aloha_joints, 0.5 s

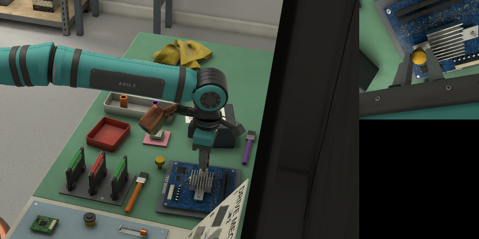R joints -16 21 77 0 82 -167, 840 222 63, 0 0 -100, 5 -100 0, 24. Camera 1078 -896 1056, -21 77 -60, 96 29 3
[-0.278, 0.371, 1.341, -0.002, 1.427, -2.909, 0.22]

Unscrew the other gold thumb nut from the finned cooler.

[-0.279, 0.371, 1.341, -0.003, 1.429, -2.914, 0.35]
